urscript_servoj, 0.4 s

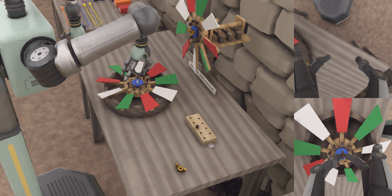R joints 109 13 -114 94 -70 20 -6, 520 -46 167, -6 0 -100, -100 7 5, 9, tips 0 -14 145, 23 84 143, 0 12 146, -23 78 145. L joints 114 74 -119 135 -78 1 74, 362 322 141, 1 -6 -100, -24 97 -6, 65, tips 0 42 145, 23 -103 129, 0 -41 146, -23 -102 129. Torso joints 746. Base. Camera -103 -1148 1049, 40 66 -63, 86 -51 1
servoj([1.9069, 0.2356, -1.9968, 1.6403, -1.2144, 0.3529, -0.1086]) # right
rq_move(237) # right
set_thumb([0.000, -0.014, 0.145]) # right
set_index([0.023, 0.084, 0.143]) # right
set_middle([0.000, 0.012, 0.146]) # right
set_ring([-0.023, 0.078, 0.145]) # right
servoj([1.9892, 1.2948, -2.0824, 2.3631, -1.3581, 0.0256, 1.2838]) # left
rq_move(123) # left
set_thumb([0.000, 0.042, 0.145]) # left
set_index([0.023, -0.103, 0.129]) # left
set_middle([0.000, -0.041, 0.146]) # left
set_ring([-0.023, -0.102, 0.129]) # left
set_torso([0.746])
set_base([0.000, 0.000, 0.0000])

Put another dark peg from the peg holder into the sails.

servoj([1.8297, 0.0884, -1.9707, 1.6120, -1.1820, 0.2982, 0.0227]) # right
rq_move(255) # right
set_thumb([0.000, -0.006, 0.142]) # right
set_index([0.023, 0.089, 0.139]) # right
set_middle([0.000, 0.001, 0.141]) # right
servoj([1.9896, 1.2905, -2.0812, 2.3644, -1.3581, 0.0268, 1.2890]) # left
rq_move(122) # left
set_ring([-0.023, -0.102, 0.130]) # left
set_base([0.000, 0.000, -0.0003])
